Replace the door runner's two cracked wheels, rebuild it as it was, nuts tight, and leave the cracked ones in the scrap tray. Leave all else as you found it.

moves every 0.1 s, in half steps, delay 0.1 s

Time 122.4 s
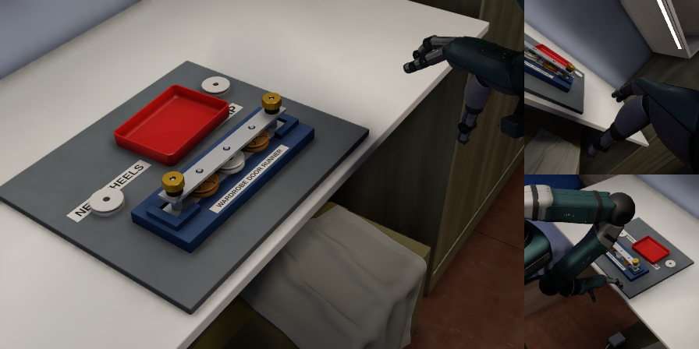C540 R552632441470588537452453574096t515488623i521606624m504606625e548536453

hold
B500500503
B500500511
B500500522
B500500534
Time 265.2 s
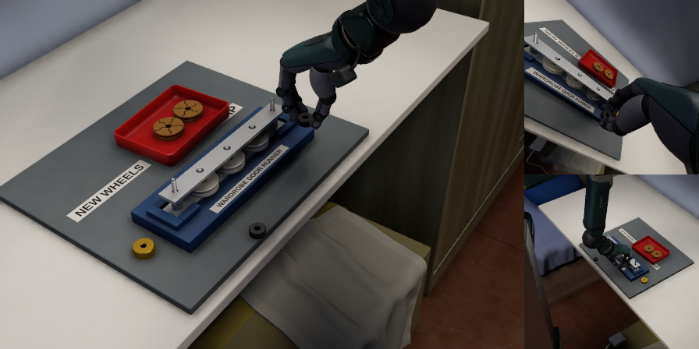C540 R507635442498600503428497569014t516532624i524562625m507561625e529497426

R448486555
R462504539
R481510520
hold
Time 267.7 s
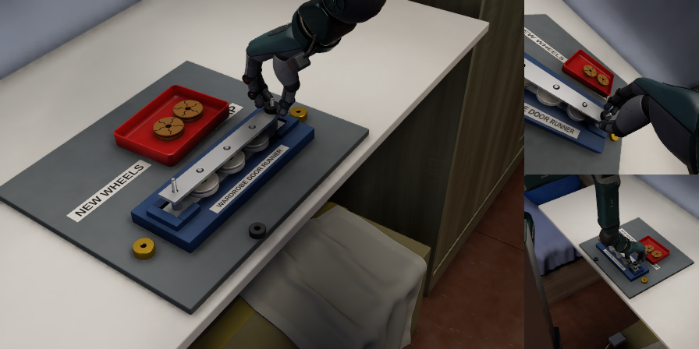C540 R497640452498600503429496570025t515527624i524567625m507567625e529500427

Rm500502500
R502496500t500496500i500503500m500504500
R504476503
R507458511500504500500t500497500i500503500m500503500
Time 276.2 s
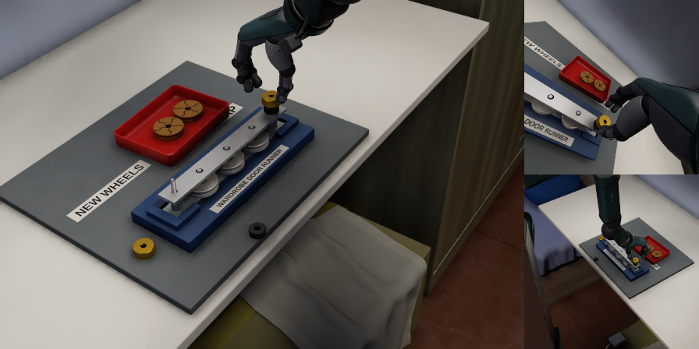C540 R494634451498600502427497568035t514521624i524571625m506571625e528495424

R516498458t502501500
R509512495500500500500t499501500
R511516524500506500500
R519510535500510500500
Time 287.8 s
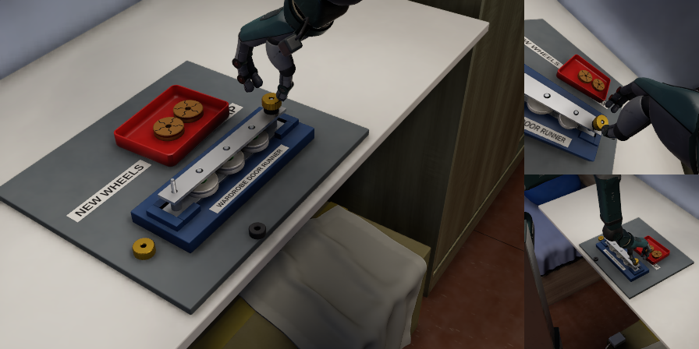C540 R494635454498600503427497569033t508523623i524571625m506571625e529496425

R511484510500506500500t512497501
R512490546500510502500t504499500
R507504549500510502500t499501500
R505518519500504500500t497501500
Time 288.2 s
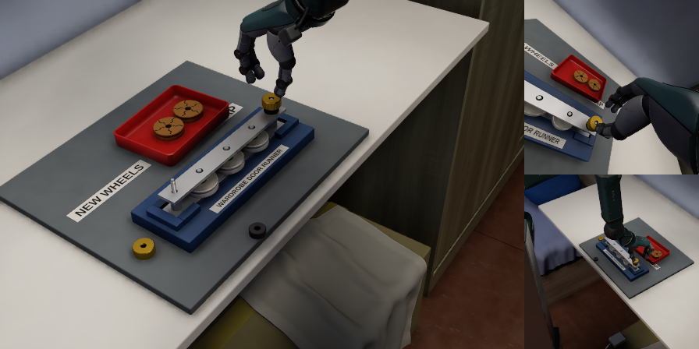C540 R496633459498600503430496572036t518521624i524571625m506571625e531495427

R502518486500498500500
R500510470500494500500
R495504467500494500500
R484506468500492500500
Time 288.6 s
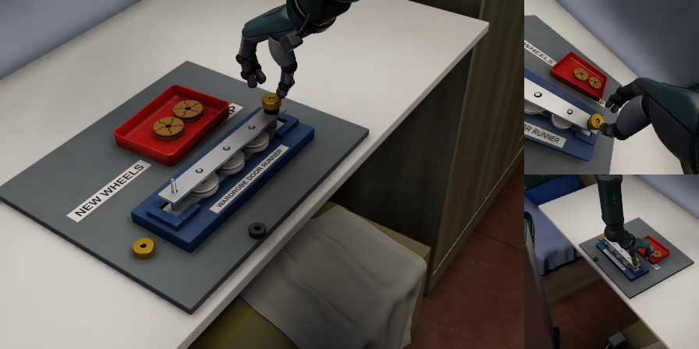C540 R496635456498600503429496570030t509527623i524571625m506571625e530497427

R486502472t508494502
R497492475t513494502
R506492483t516494502
R507494493t507497501
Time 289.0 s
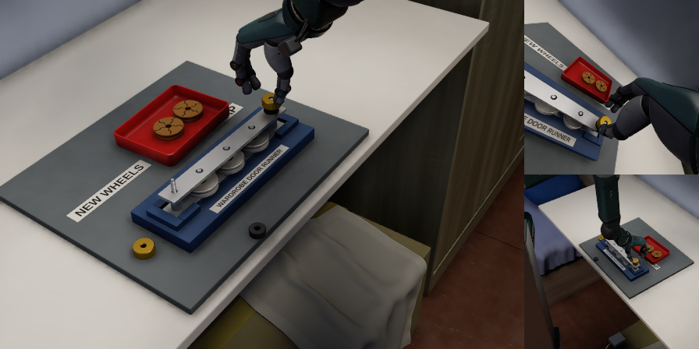C540 R494634452498600503427496568034t515522624i524571625m506571625e529496425

Rt499500500
Rt496502500
hold
R504502503
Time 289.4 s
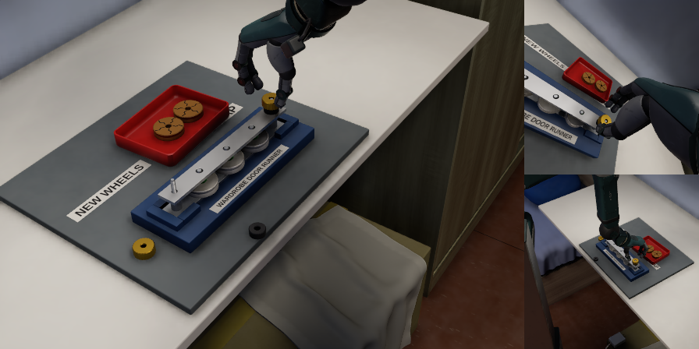C540 R495634451497600502427496569035t516521625i524571625m506571625e529495425

R511508506500502500500
R511512506505496497500
R504508501511482491500
R499504496516472486500
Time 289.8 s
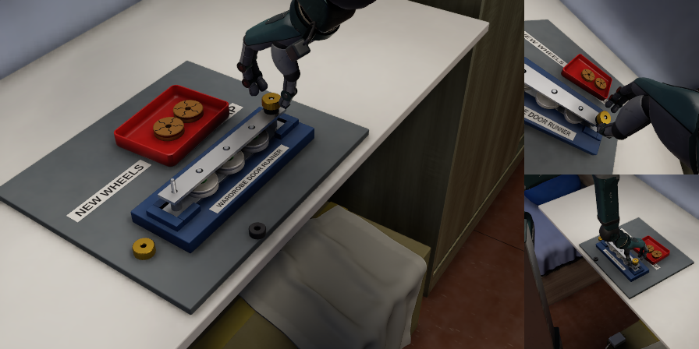C540 R497635452499600505426496567034t515522625i524571625m506571625e529496426

R499502496520468485500
R499504496522466485500
R499504496522466487500
R499502496524468489500
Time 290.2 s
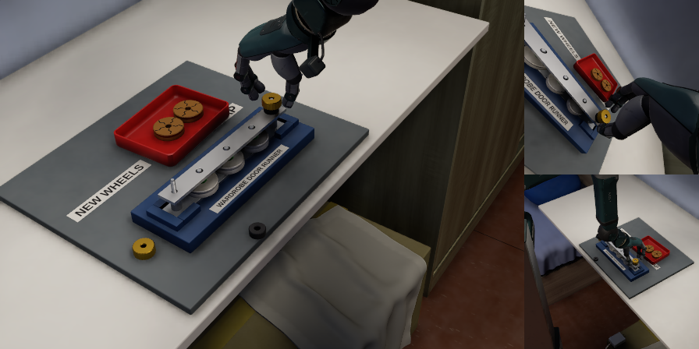C540 R497636452507598520412496548034t515522625i524571625m506571625e528497425

R501502494524470489500
R501506494519476493500t500504499m500499499
R501510496511488495500t501513497i499495499m500494498
R500510500t500505499i500499500m500498500
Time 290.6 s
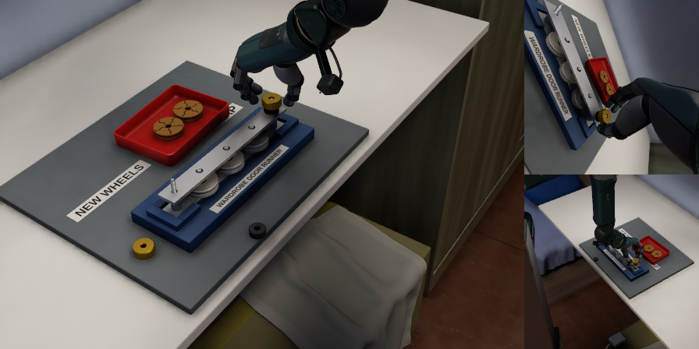C540 R497637452508593535404497529029t516526624i524570625m506570624e526500424

R500504500500500500500t501513497i499494499m500494499
Rt502521493i499491498m500491497
R498500500t502524491i499489497m500489496
Rt502523491i499489497
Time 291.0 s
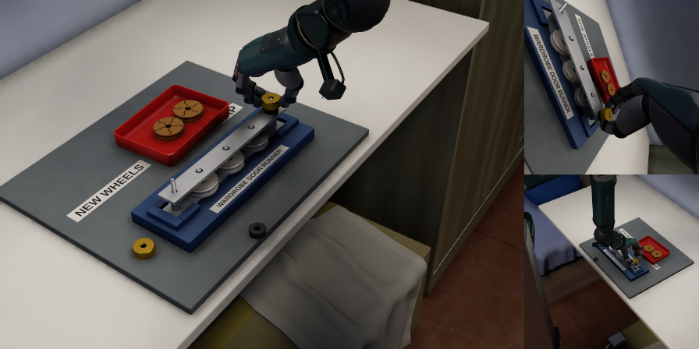C540 R497638452508593535404497529021t515531623i523567624m506567624e526500424

Rt503525491i499488497m499487495
R498500502496506501500i498487497
R497500504489512505500
R497500504487516506500t503525490
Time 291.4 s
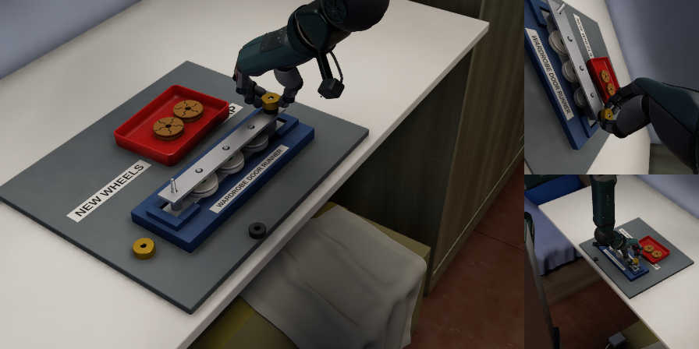C540 R497637452508594533405497532020t515531623i524566625m506566624e526500424

R499500504485518506500
R499500506483522508500
R499500506478528511500
R501500506478532513500
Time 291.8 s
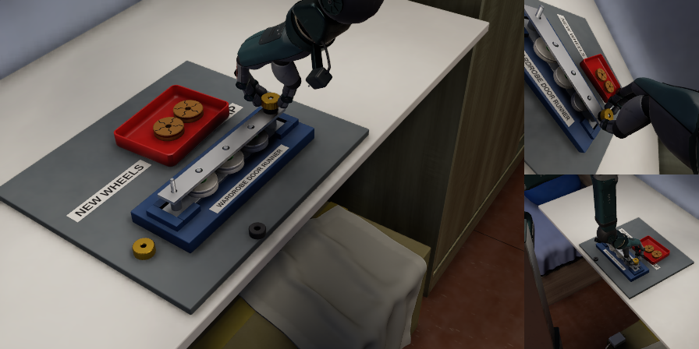C540 R497637452507597522411497545020t514531623i523565625m506566624e527499424

R503500506478534513500
R503500506480534515500
R503500506480534515500t507526490i498490497
R505500507481534518500
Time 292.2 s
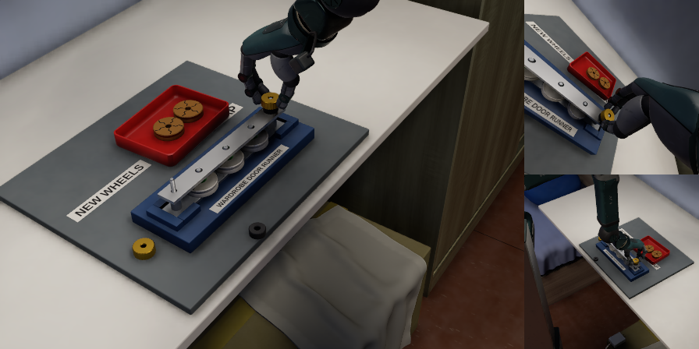C540 R497637452499600504426497567019t512531623i523565625m506566624e529498426

R505500507483534518500
R505502505483534520500
R505502505485534520500
R506502503485534522500t509526489m500488496
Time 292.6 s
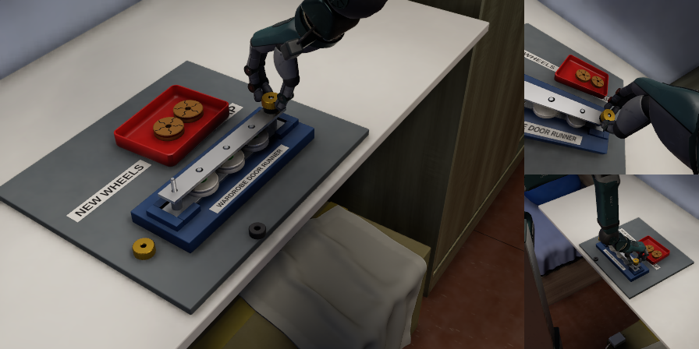C540 R497637452488599496441496581019t511531623i523564625m506566623e529499427

R506502503486534524500
R508502503486534524500
R508502503488530525500t511526490i498489496
R506502503492520517500
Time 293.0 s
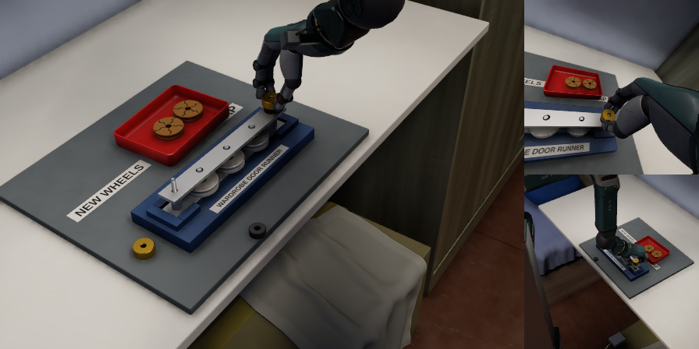C540 R497637452471595491461496592019t511532623i523565625m507566623e530501428

R504502503
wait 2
Rt506513496i499494498m499493498
Rt501500500i500501500m500499500
R502500502t500498500i500502500m500502500
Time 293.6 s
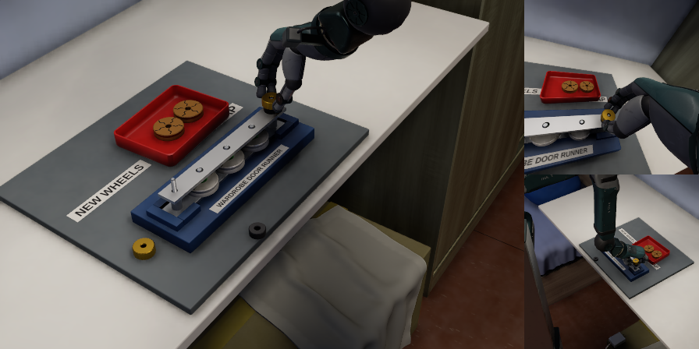C540 R497637452465593491466496594020t511531623i524565625m507567623e530502429

Rt500496500i500505500m500504500
Rt502492500i500507500m500507501
Rt504491501i500507500
Rt503494501i500503500m500502501
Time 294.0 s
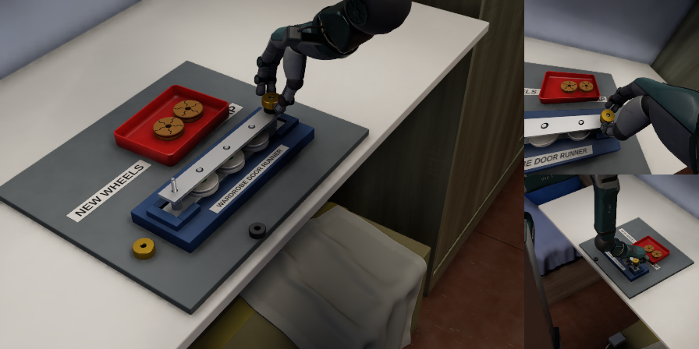C540 R497637453465593491467497594032t512525623i524571625m507572624e530502429

R502500500500500500500t502498501m500500501
hold
R500498500t501500500
R498484498t501503500i500499500m500499500
R499462496500498498500t502513498i499494499m499495499
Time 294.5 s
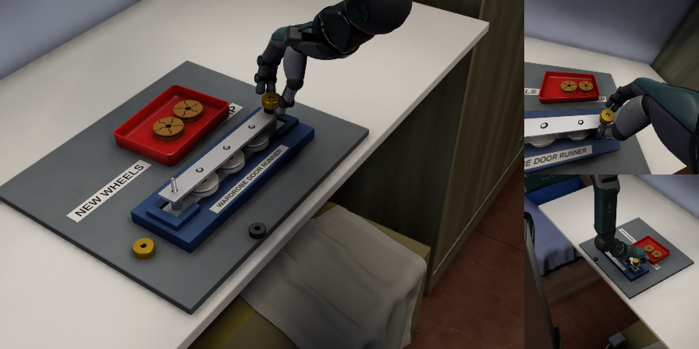C540 R497637453465593491467497594037t514521624i524573625m507573625e530502429

R498438488503492494500t501504500i500498500m500498500
R495420475505484491500t501514497i499493499m500493498
R492420454506478489500t500501500i500499500m500499500
R489436434506472487500t501511497i500494499m500494498
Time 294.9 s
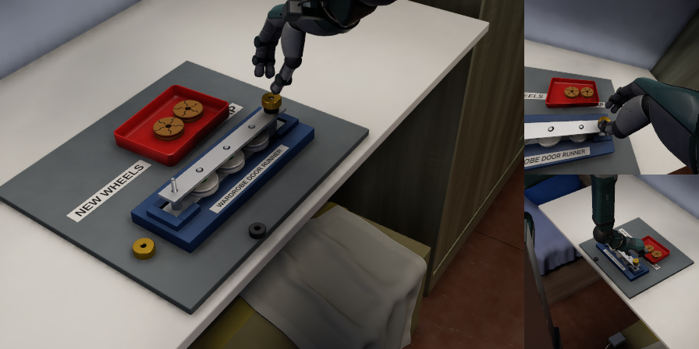C540 R497626450469595491462496592025t516529623i523569625m506569625e531491426

R487464419506468487500t499491502i501503501m500502502
R486490413508466487500i501503501m500502501
R486510415508466489500
R487524417508466489500
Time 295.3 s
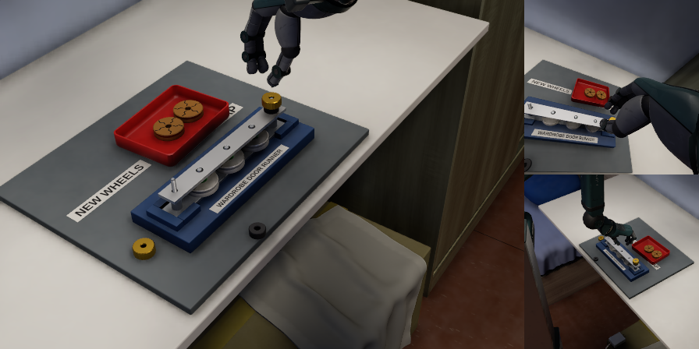C540 R495618435480597490442496582024t515529624i524568625m506568625e529480417

R487536421510464489500
R489546422509464491500
R488554426509464491500
R490564428511464491500
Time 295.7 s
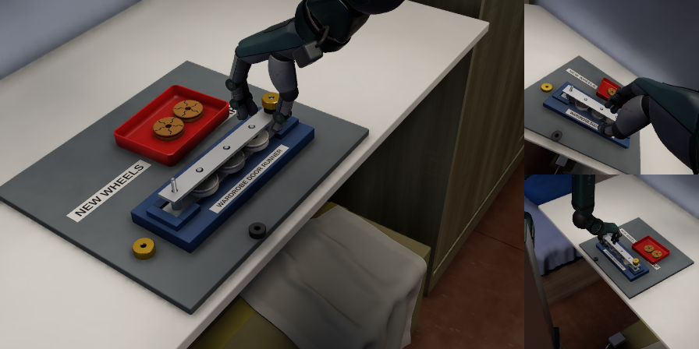C540 R493624420489599493424496565030t515524624i524569625m506569625e521485409

R489572436511466493500
R492580444509472495500
R494576459508478497500
R497562475506486499500
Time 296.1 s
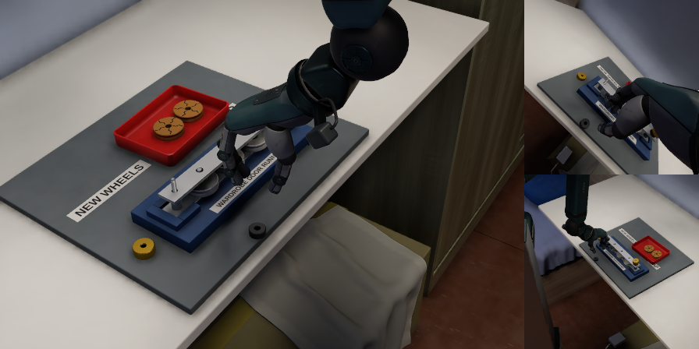C540 R492641406496600499410497543030t515524624i524569625m506569625e511504401

R498538488504492499500
R501516494
hold
R500500500
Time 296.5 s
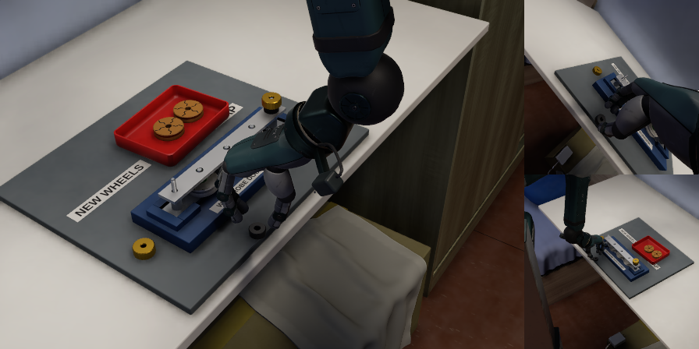C540 R491648404497600502407496538030t515524624i524569625m506569625e510509401

hold
R500504500
R500512500
R500518500
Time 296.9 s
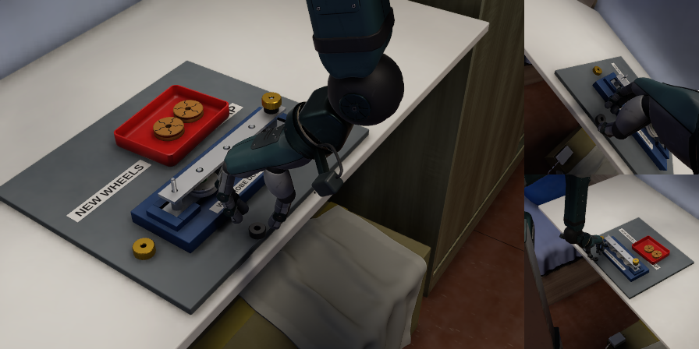C540 R491648404497600502407496538030t515524624i524569625m506569625e510510401

R500520500
R500516500t500503500i500499500
R500512500t501507499i499497500m500498500
R500508500t500502500i500499500m500499500
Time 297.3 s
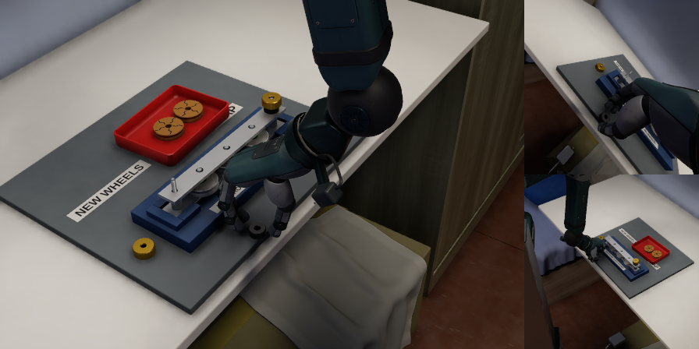C540 R491652404497600502408497538030t515525624i524569625m506569625e510513401

Rt500505499i500497499m500497499
Rt500499500i500499500m500500501
Rt500504500i500497500m500498500
Rt501507498i499496499m500497499
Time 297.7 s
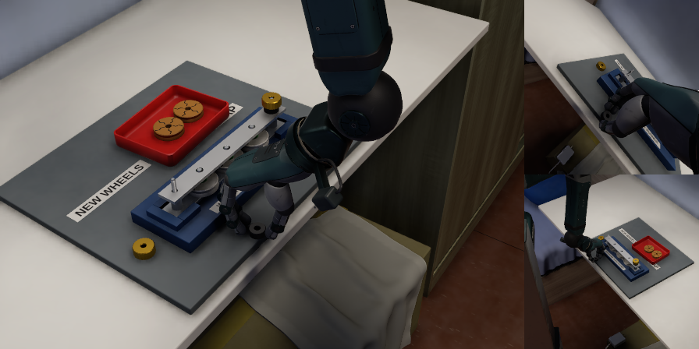C540 R491653404497600502408496538022t515529624i524566625m506567625e510514401

Rt500502500i500496500m500495500
Rt500502500i500496500
Rt500496501i500502500m500497501
Rm500495500
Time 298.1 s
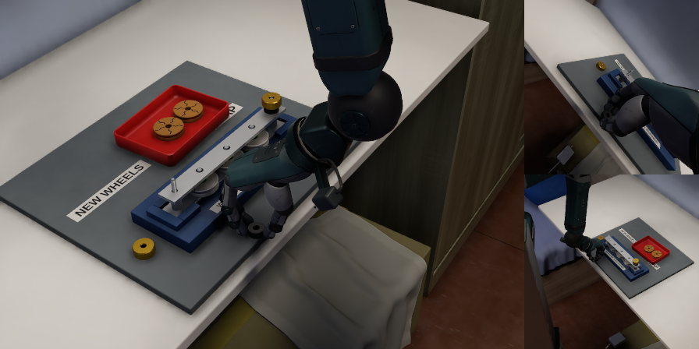C540 R491653404497600502408496538017t515531624i524564625m506563625e510514401

Rm500495500
Rt500502499i500499500m500499499
Rt500507499i500496500m500499499
Rt500506499m500500499
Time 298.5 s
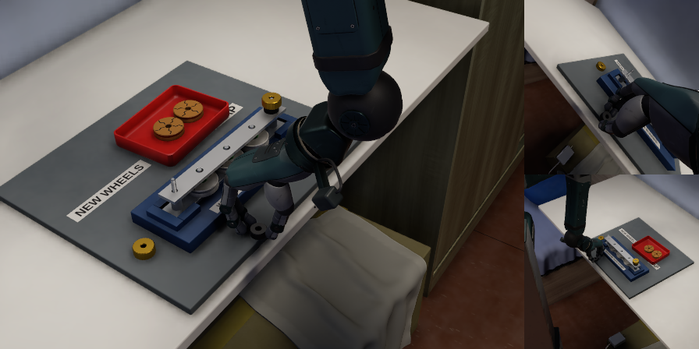C540 R491653404497600502408496538019t516529624i523566625m506560625e510514401

R498498500t500504500i500498500
R498484500i500498500m500497499
R500474500t500504499
R500478500t500505498
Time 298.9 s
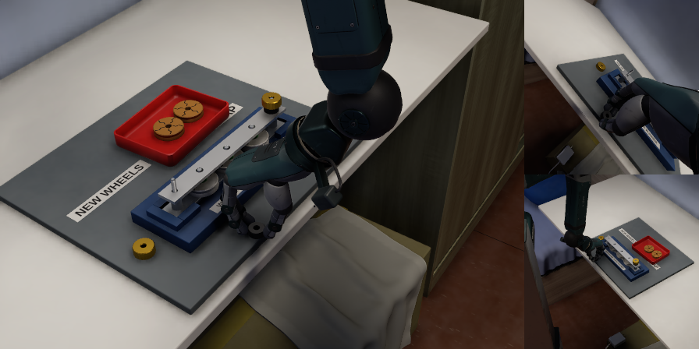C540 R491652404497600502408496538016t516531624i524563625m507561625e510513401

Rt500506498i500498499m500497499
Rt500507499i499497499m500496499
hold
R498496500
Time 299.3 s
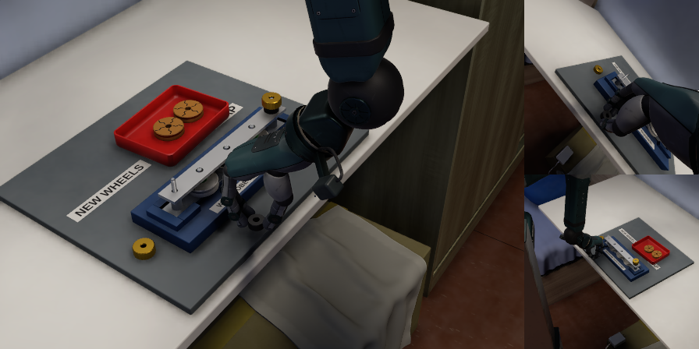C540 R491649404497600502408496538015t516532624i524563625m507561625e510510401

R492472501
R479448505500500500500
R456432512
R431430519500498500500
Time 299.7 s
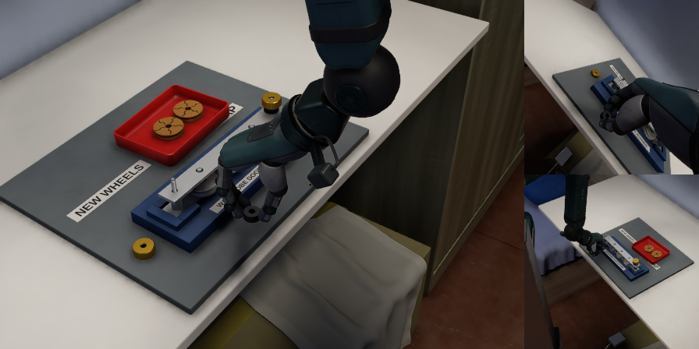C540 R489644405497600501407496538015t516532625i523563625m507560625e510505400

R412442522
R406460523500498500500
R423486519500498500500
R445506515
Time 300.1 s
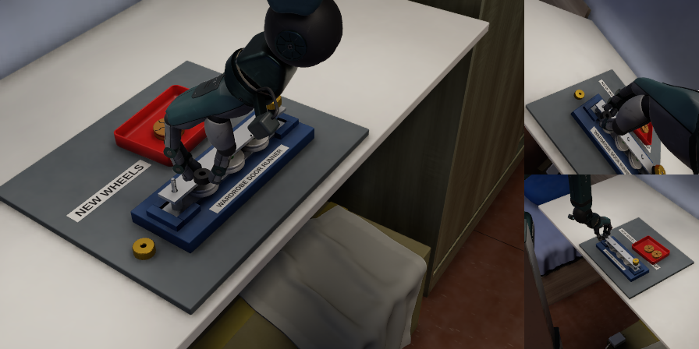C540 R473632409497600501407496537015t516532625i523563625m507560625e512493398

R473512506t500507498m499496498
R492506501500500500500i500497499
R500500500
Rt499506498
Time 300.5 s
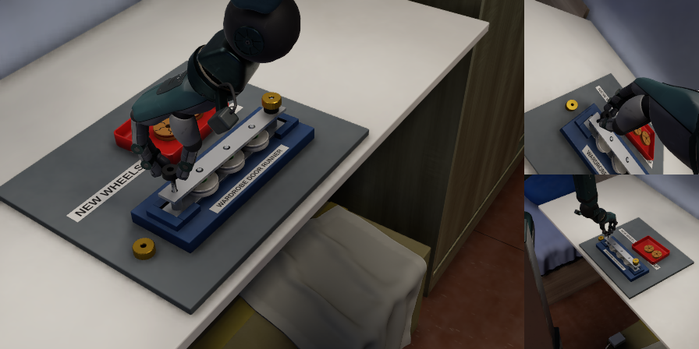C540 R466633411497600501407497536015t516532625i523563625m506560625e511495398

R500500500
R500502500
R500504500
R502508500
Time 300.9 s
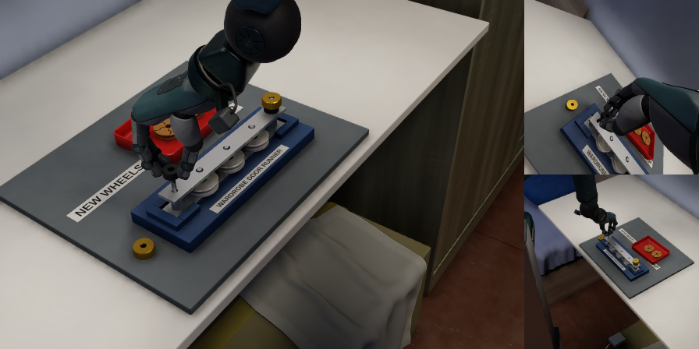C540 R466633411497600501407497536015t515532624i524562625m506560625e511495398

R502512500
R500518500
R500520500
R500520500
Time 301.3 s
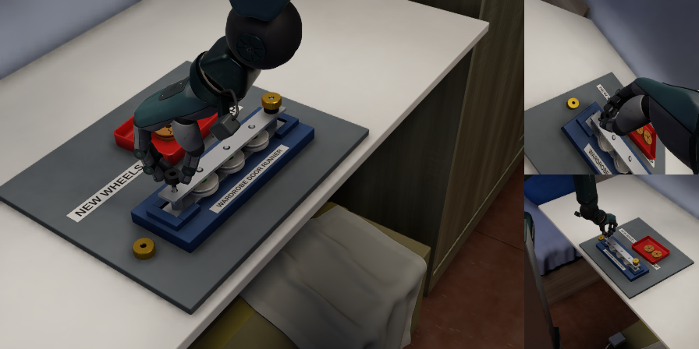C540 R466636411497600501407497536015t515532624i524562625m506560625e511499398

R500520498
R500512500
R500504500
hold
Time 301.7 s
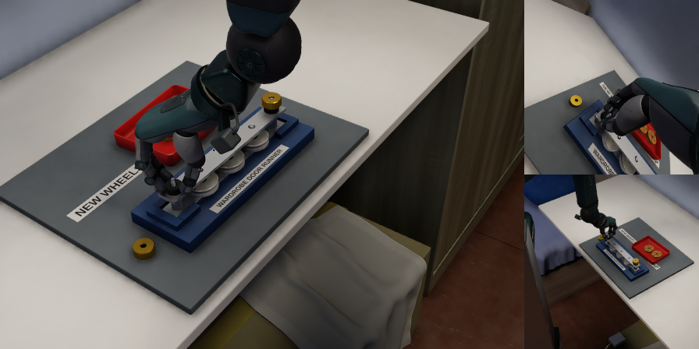C540 R466640411497600501407497536015t515532624i524562625m506560625e510501398

hold
Rt500503499i500499500m500498500
Rt500501500i500499500m500499500
R500498500t500498500i500502500m500502500
Rt500496500i500504500m500504500
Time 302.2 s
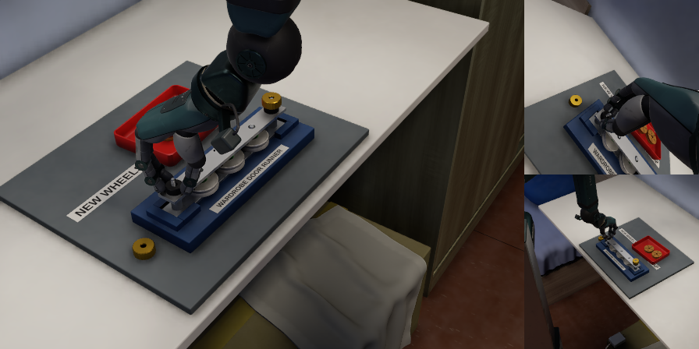C540 R466640411497600501407497536016t515531624i524562625m506561626e510501398

Rt500494500i500507500m500508500
Ri500505500m500507500
hold
hold
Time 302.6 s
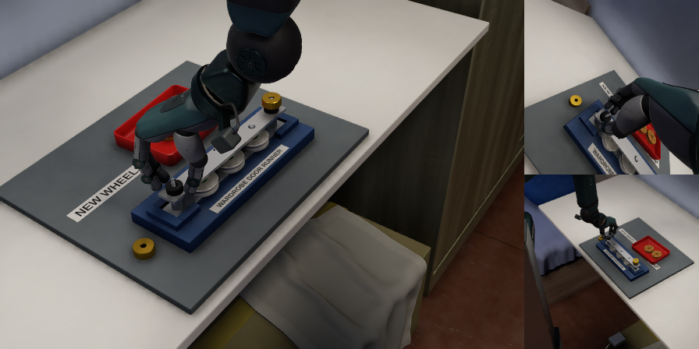C540 R466639411497600501407497536027t515526624i524568625m506567625e510501398

R498486498t500496500i500503500m500504500
R497458495500498500500
R487454480500494500500
R470476453500488500500
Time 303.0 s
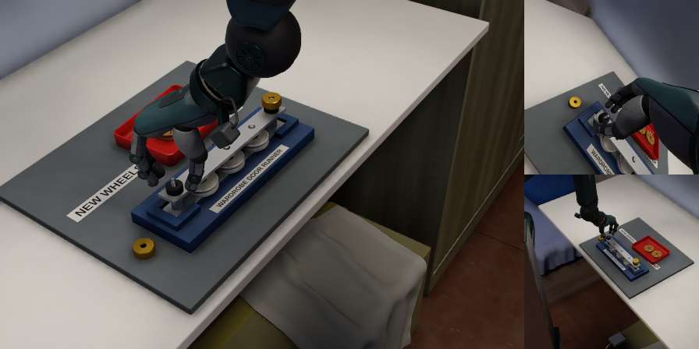C540 R466636411497600501407497536034t515522624i524571625m506571625e511498398

R460518440500484500500i500501500
R457558444500486500500
R472576458500490500500
R483566475500494502500
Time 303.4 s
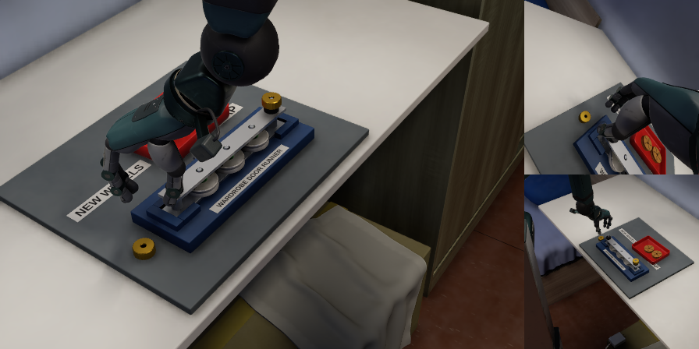C540 R459638401497600501404497527036t515521624i524572625m506572625e508500391

R492542487
R497520494
R500506498500500500500
hold
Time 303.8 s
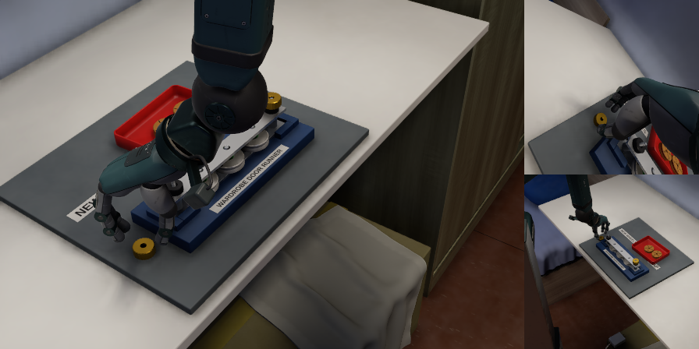C540 R456648397496600501403496524036t515521624i524572625m506572625e506510389

hold
R500506500
R500516500
R500520500
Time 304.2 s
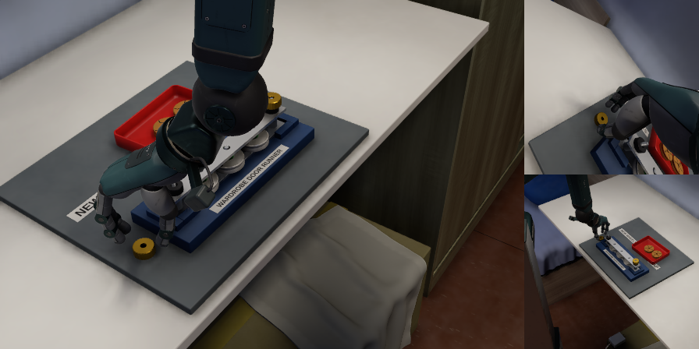C540 R457649397496600501403496524036t515521624i524572625m506572625e506511389

R500518500t500504500i500496500m500496500
R500514500t501504499i500499500m500498499
R500510500t500504500i500497500m500497500
R500506500t500503500i500499500m500499500
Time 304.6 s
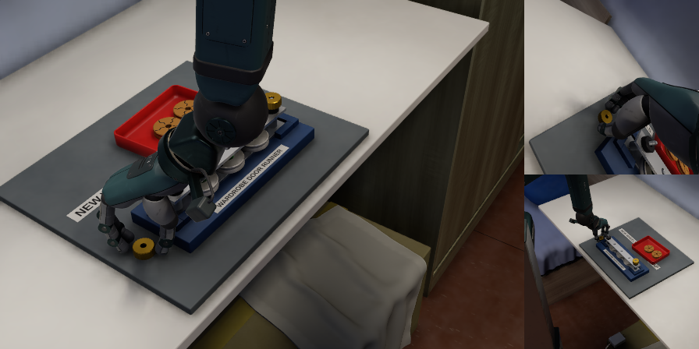C540 R456652397496600501403496524030t515525624i524570625m506570625e506515389

Rt500501500i500498500m500499500
Rt500503500m500498500
Rt500507499i500497500m500496499
Rt501510498i499496499m500495499
Rt501510498i499495499m500495499
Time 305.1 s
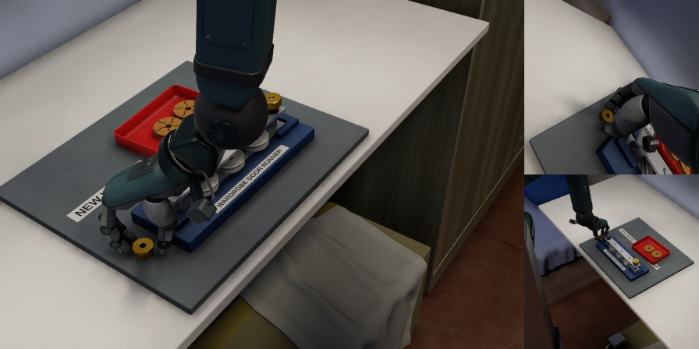C540 R456652397497600501403496524024t515529624i524568625m506567625e506515389

Ri499495499m500495499
R500492500
R500478500t500508498
R500474500
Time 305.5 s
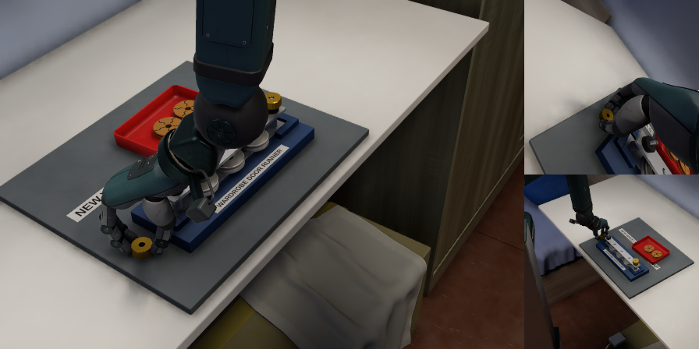C540 R456652397496600501403496524021t516530624i523566625m506565625e506515389

hold
hold
hold
hold
R504478503
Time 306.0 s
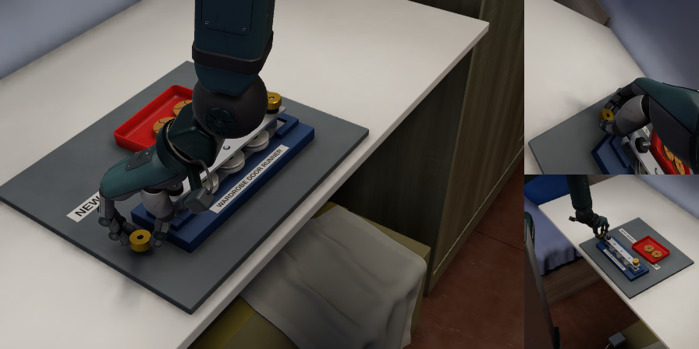C540 R456649397496600501403496524021t515530624i523566625m506565625e506511389

R507456507500502500500
R515436520500504500500
R526432534500508498500
R534438547500512498500
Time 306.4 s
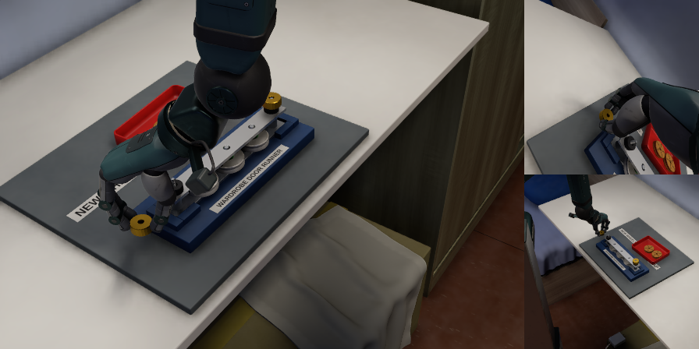C540 R458642399496600501403496526021t515530624i523566625m506566625e507504390

R537456552500514500500
R532482545500512500500
R522500533500508500500
R512506518
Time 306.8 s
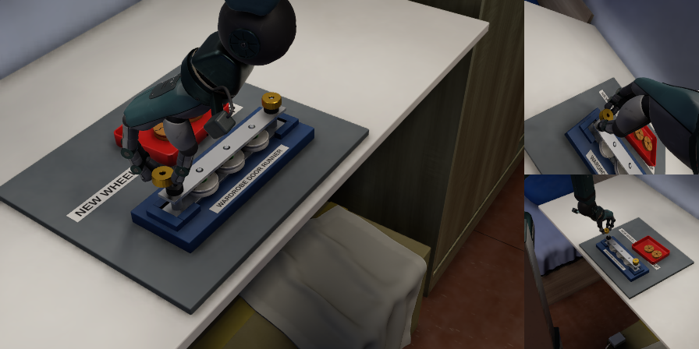C540 R465632409497600501406496534021t515530624i523566625m506566625e511494397

R505504509
hold
hold
R500502500
